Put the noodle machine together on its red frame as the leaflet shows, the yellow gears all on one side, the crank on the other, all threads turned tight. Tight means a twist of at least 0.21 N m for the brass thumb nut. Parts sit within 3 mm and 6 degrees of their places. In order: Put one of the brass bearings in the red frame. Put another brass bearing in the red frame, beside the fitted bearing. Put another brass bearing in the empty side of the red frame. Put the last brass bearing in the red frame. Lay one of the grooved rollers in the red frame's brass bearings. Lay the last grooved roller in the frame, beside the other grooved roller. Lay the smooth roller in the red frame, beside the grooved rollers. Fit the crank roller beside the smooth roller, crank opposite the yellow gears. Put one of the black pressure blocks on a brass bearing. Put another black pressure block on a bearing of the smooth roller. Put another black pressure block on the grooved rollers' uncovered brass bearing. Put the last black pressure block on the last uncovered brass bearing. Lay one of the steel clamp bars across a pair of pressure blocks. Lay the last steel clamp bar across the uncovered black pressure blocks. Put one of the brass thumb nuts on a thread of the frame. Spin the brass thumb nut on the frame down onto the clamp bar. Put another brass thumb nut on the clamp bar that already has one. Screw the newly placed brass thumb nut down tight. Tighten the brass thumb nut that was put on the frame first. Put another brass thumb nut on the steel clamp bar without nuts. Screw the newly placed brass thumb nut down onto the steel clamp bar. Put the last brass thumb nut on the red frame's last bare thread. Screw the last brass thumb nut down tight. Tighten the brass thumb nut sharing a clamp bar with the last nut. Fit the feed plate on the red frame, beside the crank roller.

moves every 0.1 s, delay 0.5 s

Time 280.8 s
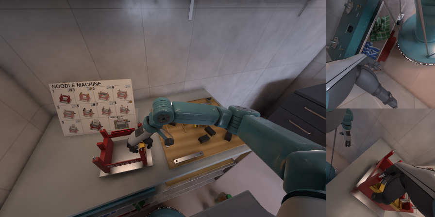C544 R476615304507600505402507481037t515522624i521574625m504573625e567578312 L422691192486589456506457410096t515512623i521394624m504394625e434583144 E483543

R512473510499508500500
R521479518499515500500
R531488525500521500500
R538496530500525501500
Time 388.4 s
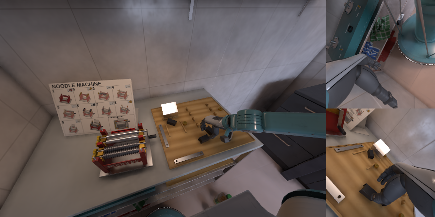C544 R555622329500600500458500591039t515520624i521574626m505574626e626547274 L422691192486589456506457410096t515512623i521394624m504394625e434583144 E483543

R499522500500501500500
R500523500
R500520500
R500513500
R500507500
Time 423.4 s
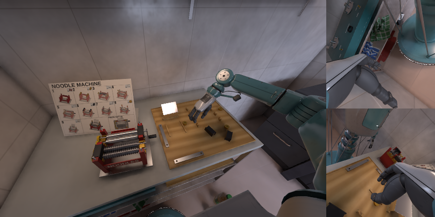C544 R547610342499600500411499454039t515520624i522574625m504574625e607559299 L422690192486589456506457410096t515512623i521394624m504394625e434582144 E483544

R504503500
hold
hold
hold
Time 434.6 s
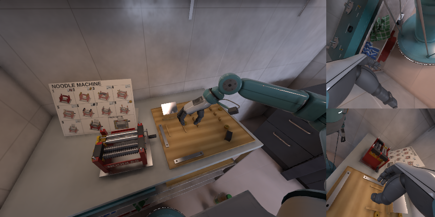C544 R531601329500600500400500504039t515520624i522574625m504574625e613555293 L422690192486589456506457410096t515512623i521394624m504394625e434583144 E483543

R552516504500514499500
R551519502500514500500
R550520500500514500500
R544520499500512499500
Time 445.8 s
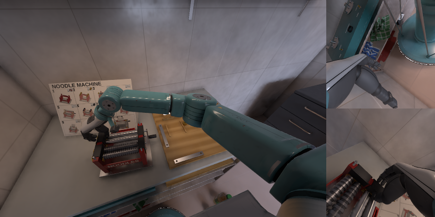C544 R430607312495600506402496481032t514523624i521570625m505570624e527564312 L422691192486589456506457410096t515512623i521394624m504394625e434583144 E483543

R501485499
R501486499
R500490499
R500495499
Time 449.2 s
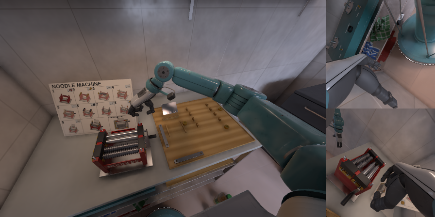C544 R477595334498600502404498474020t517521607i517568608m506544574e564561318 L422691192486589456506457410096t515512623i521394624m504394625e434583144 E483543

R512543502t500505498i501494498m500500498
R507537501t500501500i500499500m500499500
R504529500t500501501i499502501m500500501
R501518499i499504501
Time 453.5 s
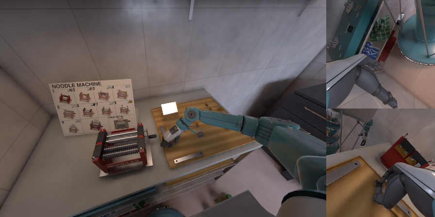C544 R506641321492600497408491462006t518532606i518561608m506544568e592580301 L422691192486589456506457410096t515512623i521394624m504394625e434583145 E483543

R513502495499491500500
R508502496499494500500t500504498i501495498
Rt500501499i500498499m500499501
Rt500499500i500501500
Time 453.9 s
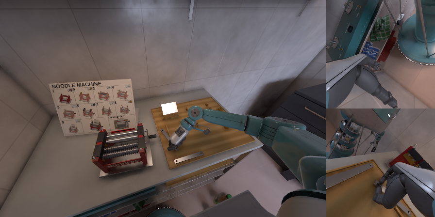C544 R514641318492600496417491444006t518532606i518561608m506544564e594579300 L422691192486589456506457410096t515512623i521394624m504394625e434583145 E483543

Rt500498500
Rt500497501i500502500
R500500500t500497500i500503500
Rt500494501i499507500m500500502
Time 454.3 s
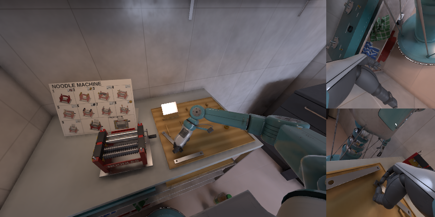C544 R520641315493600494426491434006t518532606i518561608m506545562e596578300 L422691192486589456506457410096t515512623i521394624m504394625e434583145 E483543

Rt499495500m500500506
Rm500500506
Rm500500506
Rm500500505
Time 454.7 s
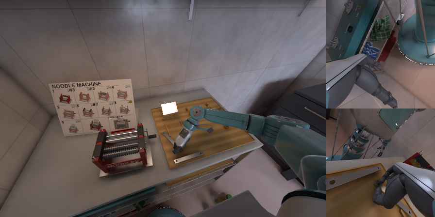C544 R520641315493600494426491433009t518530607i518563608m506544564e596578300 L422691192486589456506457410096t515512623i521394624m504394625e434583144 E483543

R500498500
R499494501m500500502
R496491504501500499500
R493489508502500498500
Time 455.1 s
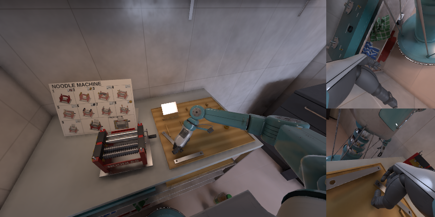C544 R520641315493600494426491433017t517524607i517569608m506544569e596578300 L422691192486589456506457410096t515512623i521394624m504394625e434583144 E483543

R489490513502500497500
R485492516502500497500
R484495517503500497500
R485497517503500497500
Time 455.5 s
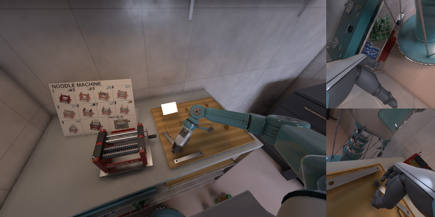C544 R519640316493600494426491433017t517524607i517569608m506544574e596577300 L422691192486589456506457410096t515512623i521394624m504394625e434583144 E483543

R488498513
R492499508501500499500
hold
R499500501
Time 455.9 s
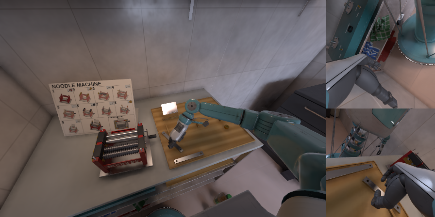C544 R515636321497600497426496433017t517524607i517569608m506544574e591576304 L422691192486589456506457410096t515512623i521394624m504394625e434583144 E483543

hold
hold
R500504501
R500509501500501500500
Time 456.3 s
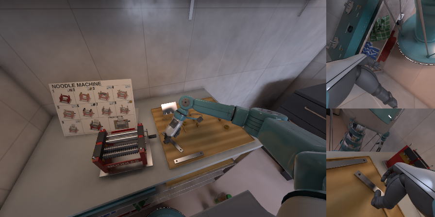C544 R510635326500600500426500433017t517524607i517569608m506544574e584576307 L422691192486589456506457410096t515512623i521394624m504394625e434583144 E483543

R500514501500502500500
R500517501500502500500
R500514500
R500509500
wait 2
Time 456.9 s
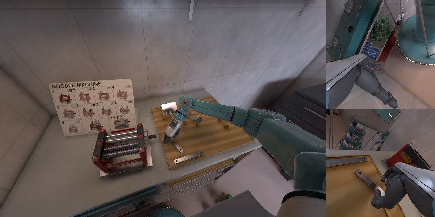C544 R510637327500600500425500433017t517524607i517569608m506544574e583577307 L422691192486589456506457410096t515512623i521394624m504394625e434583144 E483543

Rt500503500i500498501
Rt501508500i501492501
Rt501512500i501489501
Rt501507500i501495500
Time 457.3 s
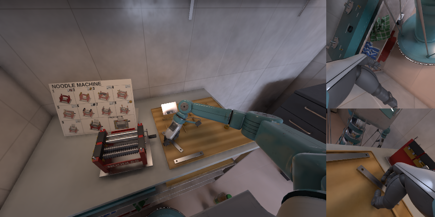C544 R510642327500600500424500435017t517524607i517569607m506544574e582579306 L422691192486589456506457410096t515512623i521394624m504394625e434583144 E483543

Rt500500499i500500499m500500499
Rt501502497i501497497m500500497
Rt501504497i501495497
R501500500m500500497
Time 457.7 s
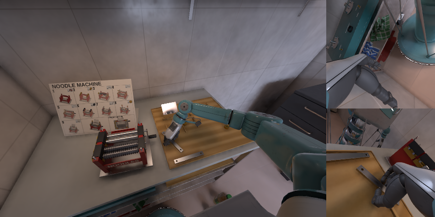C544 R510642327500600500424500435010t517529606i518564607m506544574e582580306 L422691192486589456506457410096t515512623i521394624m504394625e434583145 E483543

R501497500t500507498i501492498m500500497
R501491500m500500497
R500485500t500508497i501491497m500500497
R500484500t501509496i502491496m500500497
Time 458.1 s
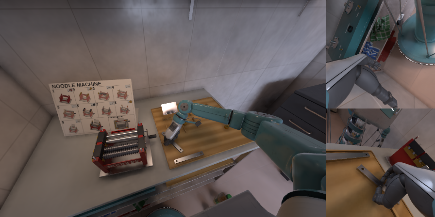C544 R510642327500600500424500435006t518532605i518562606m507544572e582580306 L422691192486589456506457410096t515512623i521394624m504394625e434583145 E483543

R500487500
R500492500i502491495m500500497
hold
hold
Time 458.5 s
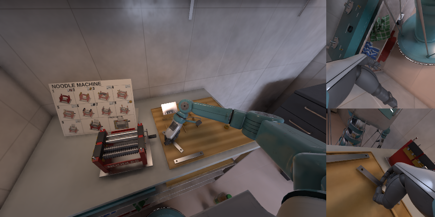C544 R510641327500600500424500435005t518532606i518561608m507544569e583579306 L422691192486589456506457410096t515512623i521394624m504394625e434583144 E483543

Rm500501499
hold
hold
R498496499e501495502
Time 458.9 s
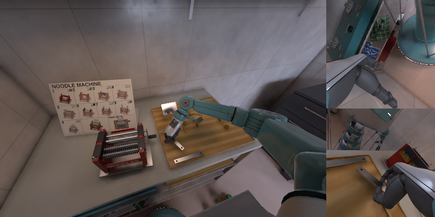C544 R510636327500600500424500435005t518532606i519561608m507544565e584577307 L422691192486589456506457410096t515512623i521394624m504394625e434583144 E483543

R496490499500501500500
R491480497500504500500
R485472495500506499500
R478464493500509499500
R473459491500511499500
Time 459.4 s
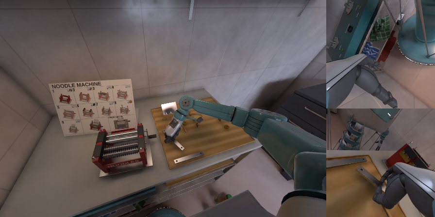C544 R510636327500600500424500435006t518532606i519561608m507545563e584577307 L422691192486589456506457410096t515512623i521394624m504394625e434583144 E483543

R470456490500512499500
R467456489499513499500
R466458489499514499500e480482513
R465462488499514498500
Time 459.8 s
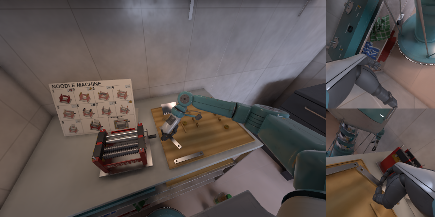C544 R505626325501600500420501440006t518532606i519561608m507545563e584574308 L422691192486589456506457410096t515512623i521394624m504394625e434583144 E483543

R464471488499514498500
R465481488500514499500
R472494490500512500500
R480503493500509500500
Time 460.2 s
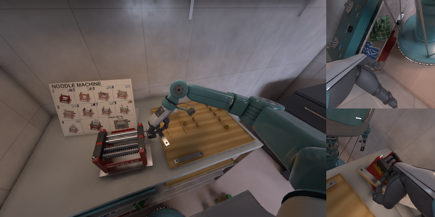C544 R492608321503600500410502456006t518532606i519561608m507545563e579568313 L422691192486589456506456410096t515512623i521394624m504394625e434583144 E483543

R489506497
R496506499500501500500
hold
hold
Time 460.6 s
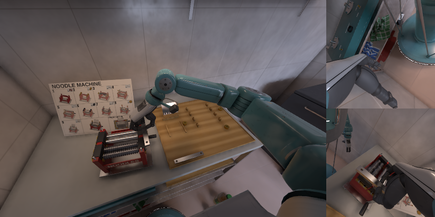C544 R477597316505600499403505475006t518532606i519561608m507545563e568562317 L422691192486589456506456410096t515512623i521394624m504394625e434583144 E483543

R500500500
hold
hold
hold
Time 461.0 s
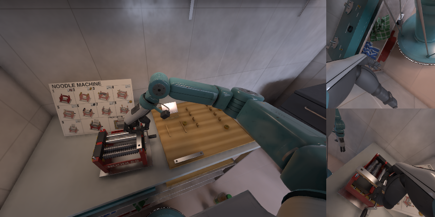C544 R473600315505600498402505481006t518532606i519561608m507545563e564563318 L422691192486589456506457410096t515512623i521394624m504394625e434583144 E483543

R500500500500500497500
R501501500501500495500
R500505500
R500509500501500499500
R500508500
R500505500
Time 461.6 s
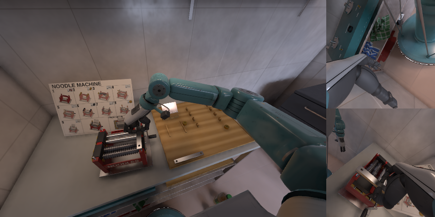C544 R473600315506600498402505481006t518532606i519561608m507545563e564563318 L422691192486589456506457410096t515512623i521394624m504394625e434583144 E483543

R501503500
R502501500
R503501500
R502500500
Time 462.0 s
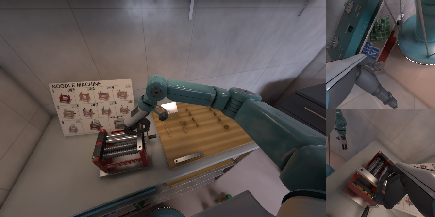C544 R473603315510600499402510481006t518532606i519561608m507545563e562563318 L422691192486589456506457410096t515512623i521394624m504394625e434583144 E483543

R502500500
hold
R502501501499500503500
R501502500499500505500
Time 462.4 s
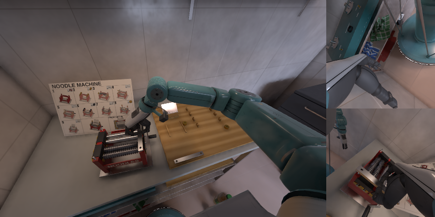C544 R474604315510600499402510481006t518532606i519561608m507545563e562564318 L422691192486589456506457410096t515512623i521394624m504394625e434583144 E483543

R501502500498501507500t500508497i501490495
R500502500498500508500
R500500500499500506500
hold
hold
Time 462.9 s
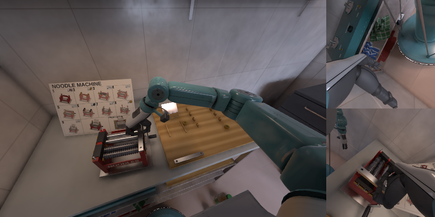C544 R474604315508600499402508481006t518533606i519561608m507545563e564565317 L422691192486589456506457410096t515512623i521394624m504394625e434583144 E483543

hold
R500503500
R500506500
R500507500
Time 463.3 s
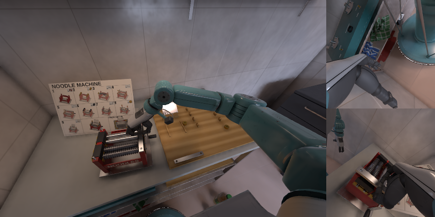C544 R474605315499600497402499481006t517532607i518561608m507545563e568568316 L422691192486589456506457410096t515512623i521394624m504394625e434583144 E483543

R500505500
R500503500
hold
hold
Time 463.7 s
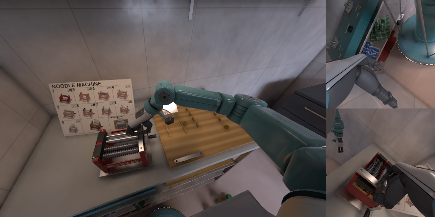C544 R474605315498600497402498481006t517532607i518561608m507545563e568568315 L422691192486589456506457410096t515512623i521394624m504394625e434583144 E483543

Rt501506497i502493496
Rt500502499i500497499
Rt500499500i500501500
Rt500498500
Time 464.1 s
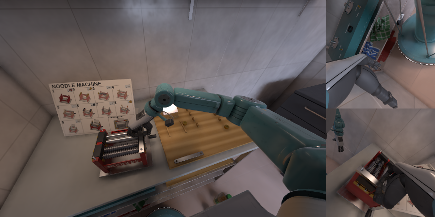C544 R474607315498600497402498481006t517532607i518561608m507545563e568569315 L422691192486589456506457410096t515512623i521394624m504394625e434583144 E483543

Rt500498501i500502500
Rt500497501i500503500
Rt499495500i499506500m500500502
R500501500t499494500m500499505
Ri499503499m500498507
Rt500499499m500499507
R500499500m500500505
R500498500m500501503
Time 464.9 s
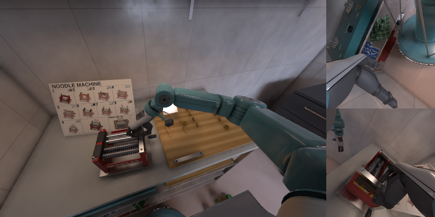C544 R474608315498600497402498481011t517529607i518564608m507545563e568569315 L422691192486589456506457410096t515512623i521394624m504394625e434583144 E483543

R500495500t500501500m500500502
R502490499500498500500e502492503
R505486496500495500500t500499500i500501500
R511486491500490500500t500499500
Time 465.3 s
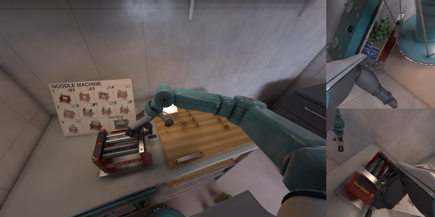C544 R474608315498600497402498481016t517524607i517568607m507543571e568570315 L422691192486589456506457410096t515512623i521394624m504394625e434583144 E483543

R517489486500484500500
R523497483500478500500
R528504481500474500500
R531509481500472499500
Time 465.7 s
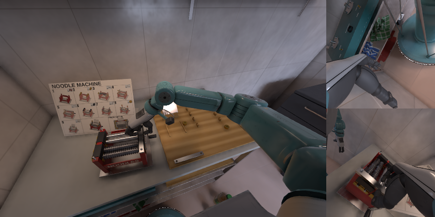C544 R474605314498600497402498479016t517525606i517568607m507543574e568568316 L422690192486589456506457410096t515512623i521394624m504394625e434582144 E483543

R532512483501471499500
R532515486501471499500
R533516489500471499500
R533517492500471500500
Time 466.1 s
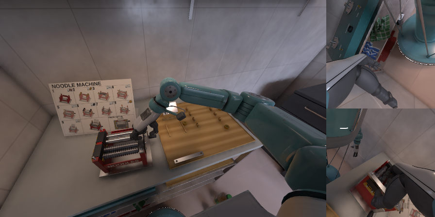C544 R482601308499600497411497454017t517524606i517569607m507543574e572566316 L422690192486589456506457410096t515512623i521394624m504394625e434582144 E483543

R534518495500471500500
R535518499500471499500e507500497
R535519501500471499500e506499498
R535521504501471500500
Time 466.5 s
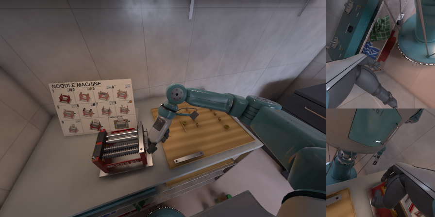C544 R494606302500600498434499425017t517524606i517569607m507543574e577568313 L422690192486589456506457410096t515512623i521394624m504394625e434582144 E483543

R536522506501471500500
R533521508501474499500
R528520509500478499500
R519516507500484500500
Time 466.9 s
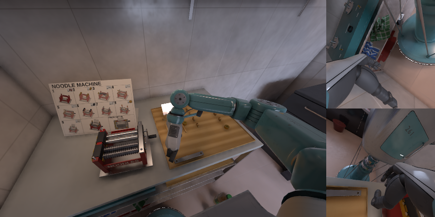C544 R511614300500600499476499403017t517524606i517569607m507543574e581570311 L422691192486589456506457410096t515512623i521394624m504394625e434583144 E483543

R512510504500490500500
R506505502
hold
hold
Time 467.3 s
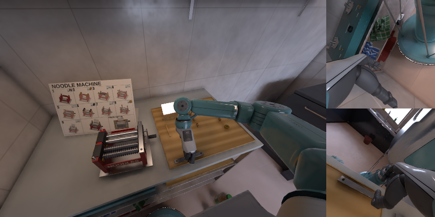C544 R525623303500600500516500401017t517524606i517569607m507543574e584571310 L422690192486589456506457410096t515512623i521394624m504394625e434583144 E483543

hold
R500505501499500499500
R500512501497499499500
R499520500495499499500
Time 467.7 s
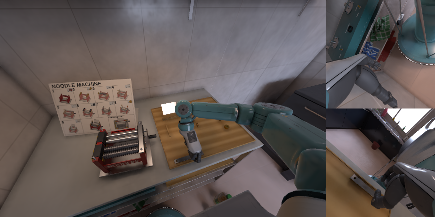C544 R530627304500600499529499404017t517524606i517569607m507543574e586572309 L422690192486589456506457410096t515512623i521394624m504394625e434582144 E483543

R499525500495500498500
R500524501497500499500
R500520501
R500513500
R499507500t500503500i500498500
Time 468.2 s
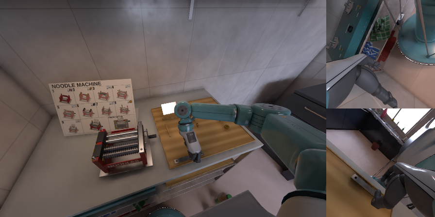C544 R530630304501600497529497404017t517524606i517569607m507543574e585573309 L422690192486589456506457410096t515512623i521394624m504394625e434582144 E483543

R499502503t500502499
R498501507501500500500t500502500
R497500511503500501500t500502499i500498499
R496501513505500501500t501503500i501496499m500500498
